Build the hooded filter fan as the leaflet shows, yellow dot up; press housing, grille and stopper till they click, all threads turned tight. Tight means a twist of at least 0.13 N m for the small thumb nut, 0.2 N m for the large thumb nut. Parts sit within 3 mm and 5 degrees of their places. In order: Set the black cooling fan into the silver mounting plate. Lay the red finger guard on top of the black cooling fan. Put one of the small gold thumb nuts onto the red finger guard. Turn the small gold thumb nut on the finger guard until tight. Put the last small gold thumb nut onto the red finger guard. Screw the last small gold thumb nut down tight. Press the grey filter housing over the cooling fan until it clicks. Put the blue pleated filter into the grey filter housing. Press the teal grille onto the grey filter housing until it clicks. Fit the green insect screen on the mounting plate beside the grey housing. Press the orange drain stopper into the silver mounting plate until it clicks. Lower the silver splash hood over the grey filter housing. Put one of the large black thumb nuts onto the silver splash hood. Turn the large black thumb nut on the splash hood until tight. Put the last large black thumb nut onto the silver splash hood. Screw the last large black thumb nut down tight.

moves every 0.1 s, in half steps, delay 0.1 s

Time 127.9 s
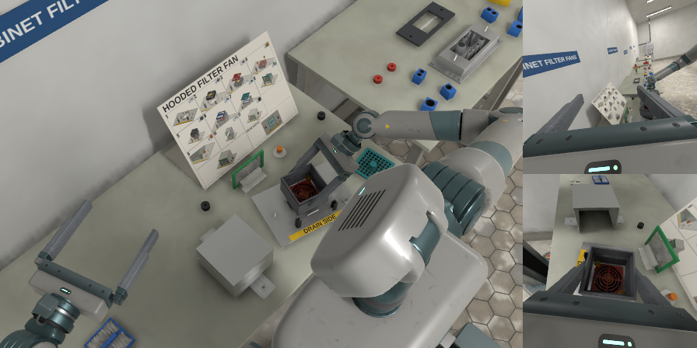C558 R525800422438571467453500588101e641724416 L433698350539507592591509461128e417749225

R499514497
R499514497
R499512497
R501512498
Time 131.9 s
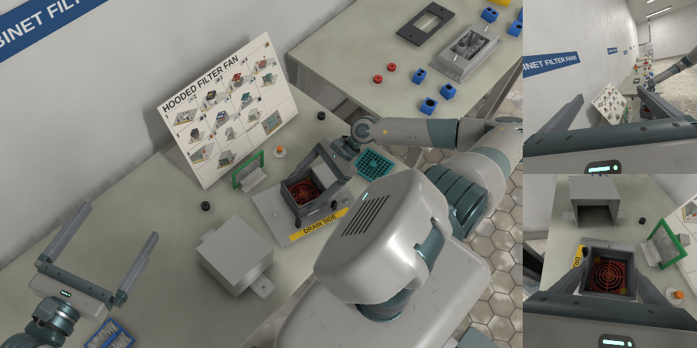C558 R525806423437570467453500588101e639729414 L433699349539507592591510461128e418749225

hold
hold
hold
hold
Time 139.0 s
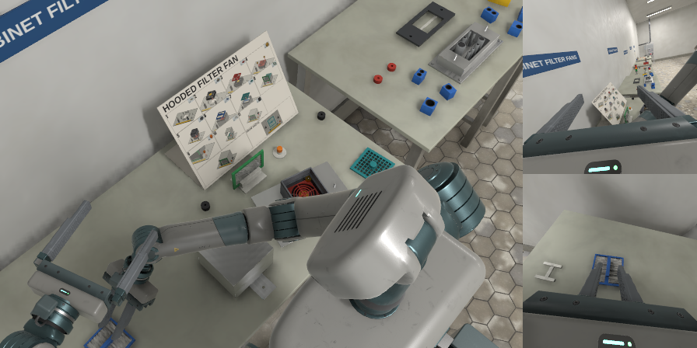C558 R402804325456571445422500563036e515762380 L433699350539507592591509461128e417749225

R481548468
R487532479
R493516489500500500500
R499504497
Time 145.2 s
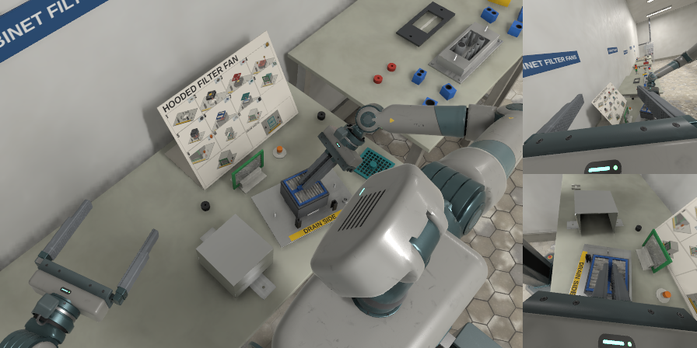C558 R526795423438571466453501588008e643721416 L433699351539507592591509461128e417749225

R501514498
R501514498
R501514498
R501514498
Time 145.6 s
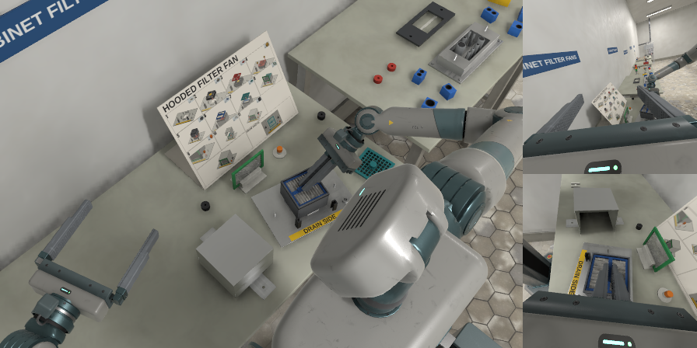C558 R526798423438570466453501588008e643723415 L433699351539507592591509461128e417749225

R499514497
R500512496
hold
hold
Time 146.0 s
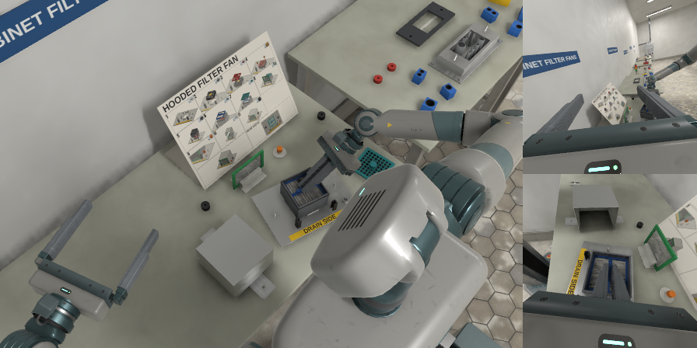C558 R526800423437570467453500588008e642724415 L433698351539507592591509461128e417749225

hold
R501498498
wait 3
R501498498500500500510
hold
hold
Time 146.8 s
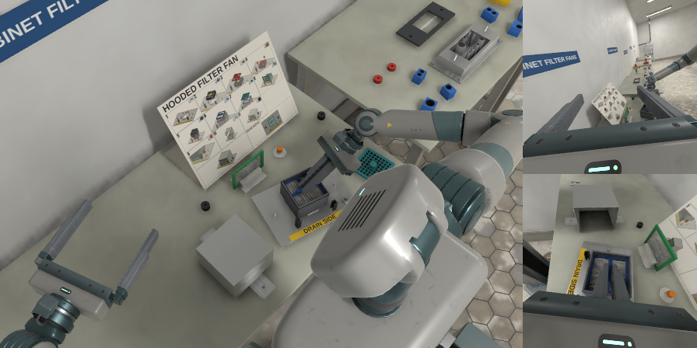C558 R526800423438570466453501588010e642724415 L433699351539507592591509461128e417749225

hold
R504492500
R523470509
R541448517500500500527
R544442519500504500500e532414516
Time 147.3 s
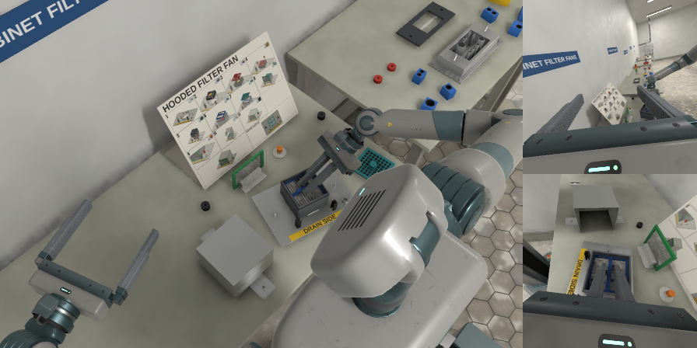C558 R527799424437570466453501588018e643723415 L433699351539507592591509461128e417749225

R535448516500508500500e527412518
R524458510500510500500e520420517
R518462508500512500500
R518466508500512500500
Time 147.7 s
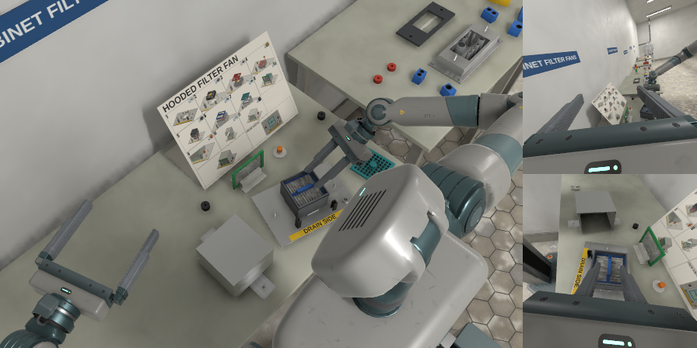C558 R533791427437571469456500590045e647709417 L433698351539507592591509461128e417749225

R517464507499512502500
R518466508502512501500e513436505
R519466507500514500500e516450496
R528476507500520500500e535486465
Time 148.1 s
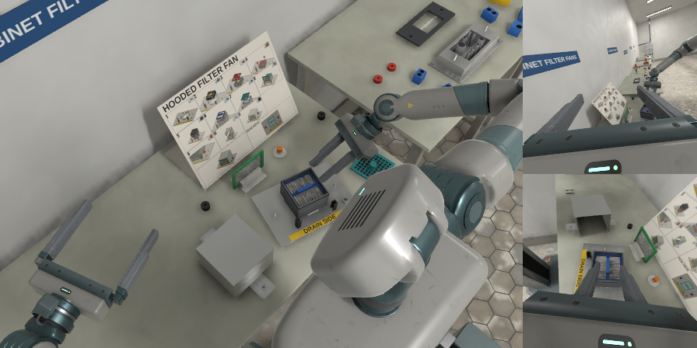C558 R535786429434570473462500593045e649698419 L433699351539507592591509461128e417749225

R540486512500530500500e556522428
R555496514500538500500e565540406
R563500519502542501500e565538397
R576510524502552501500e569546374
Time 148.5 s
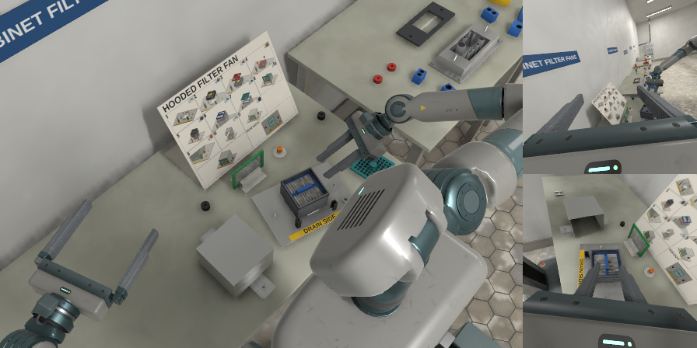C558 R540783430431571482475501597045e657699411 L433699351539507592591509461128e417749225

R591522530500566500500e568576336
R604534533500580500500e562588311 L499500497
R611540535500588500500e545592304
R614544535500590500500e523598303
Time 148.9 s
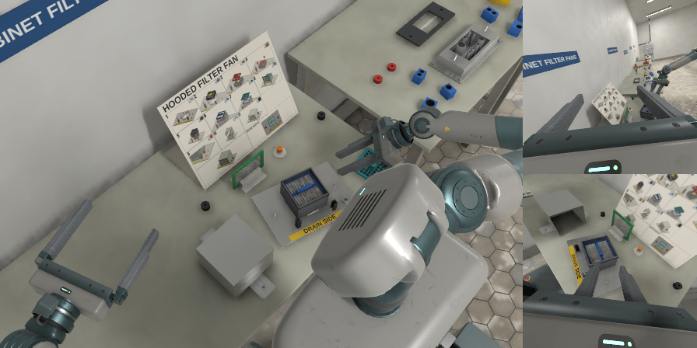C558 R551785434429570500501500600045e668708388 L433699351539507592591509461128e417749225

R619546535500592500500e495614300
R622554537500590500500
R626562542501590498500
R606568544501578498500
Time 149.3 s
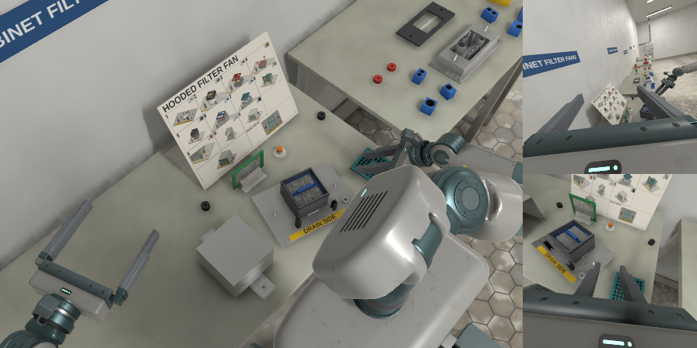C558 R571793441439570537553501585045e670725358 L433699350539507592591509461128e417749226

R571572544501560498500
R538560534500538500500
hold
R506518510
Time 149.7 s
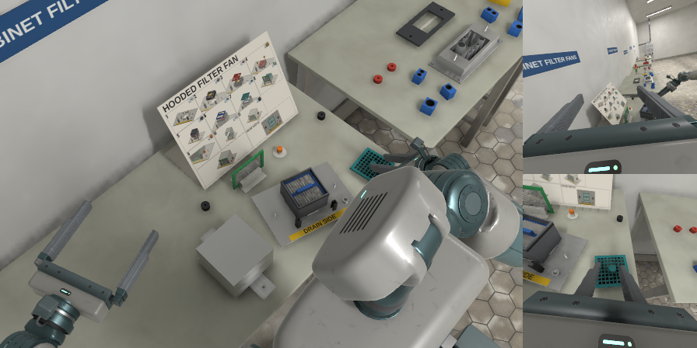C558 R585804448456570556579501561045e658744339 L433699350539507592591509461128e417749226

hold
hold
R501498498
hold
